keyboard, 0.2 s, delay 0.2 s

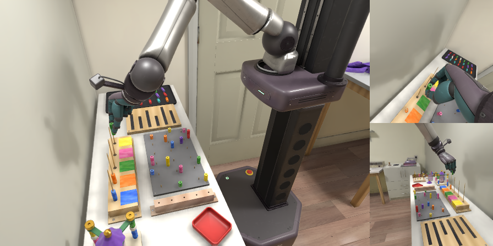R -215 418 560, -29 94 -16, -48 0 88, 2, tips 15 34 124, 16 56 126, 7 44 64, -10 42 58, -22 41 53. Base. Camera 611, -1 59 81, 100 1 0

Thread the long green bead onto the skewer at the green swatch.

> a1 f3 w1 x2
